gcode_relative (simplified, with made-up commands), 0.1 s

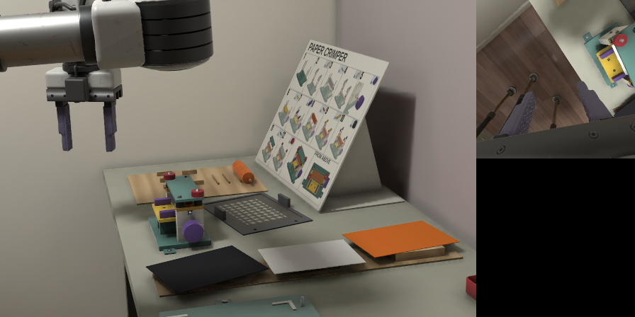R 468 323 875, -1 1 -100, 96 -26 -1, 62. Base. Camera 570 -949 1191, 11 96 -27, 99 -12 -3

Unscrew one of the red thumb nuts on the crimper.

M100 (base) 7.5 0.9 0.0
